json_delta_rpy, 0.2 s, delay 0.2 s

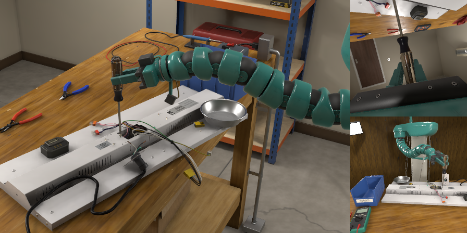R 572 600 234, 47 82 -32, -87 50 0, 25. Camera -633 849 808, 82 -28 -49, -31 -95 3

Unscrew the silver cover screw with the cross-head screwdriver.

{"arm": {"position": {"x": -4.4, "y": -4.9, "z": -0.3}, "rotation": {"roll": 2.2, "pitch": -0.7, "yaw": -11.1}, "grip": 0.00}}
